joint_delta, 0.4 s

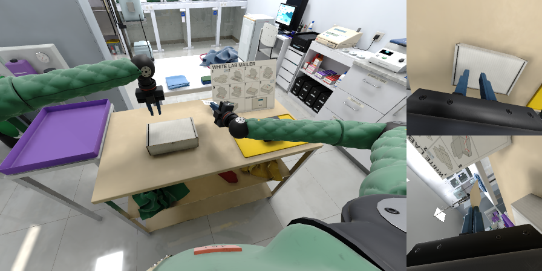R joints 53 64 -77 132 -23 -52 -161, 724 -215 999, 96 26 -9, -16 27 -95, 0. L joints 88 35 -90 107 88 -89 70, 738 62 996, -1 0 -100, -1 -100 0, 24. Torso joints 686. Base. Head -14 47. Camera 140 -22 1444, 66 -16 -74, -24 -97 0

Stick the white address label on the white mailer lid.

R564388401526538359375499 L500500500500500500501500 B500500500
